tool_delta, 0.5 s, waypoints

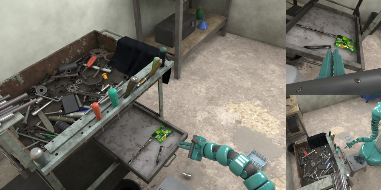R 111 1008 664, -70 47 54, 36 -43 83, 4. Camera 1136, -6 69 72, 100 8 0

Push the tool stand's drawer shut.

R403481544507480491497
